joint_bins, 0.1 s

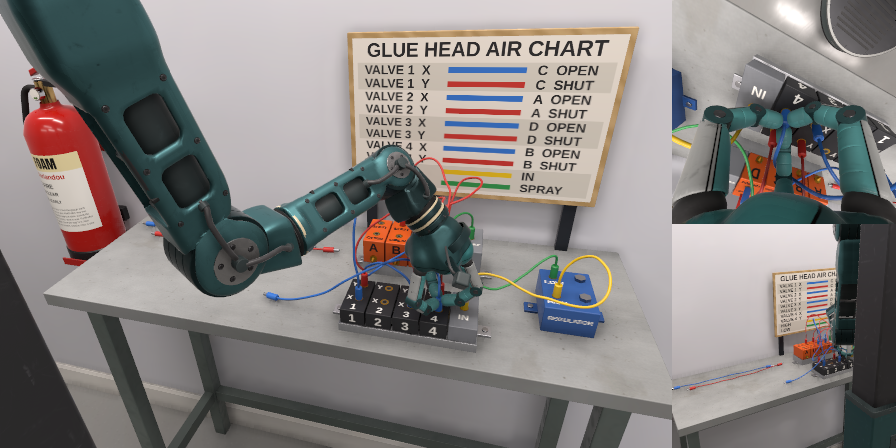R joints 27 8 90 -37 -75 -113, 404 -243 56, 8 -6 -100, 0 100 -6, 7, tips 0 -11 135, 12 7 135, -10 6 135. Torso joints 827. Base. Camera -189 -326 534, 80 35 -48, 37 -93 -5

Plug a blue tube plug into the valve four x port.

128 128 127 128 129 129 0 128 128 128 128 128 128 128 128 128 128 128 128 128
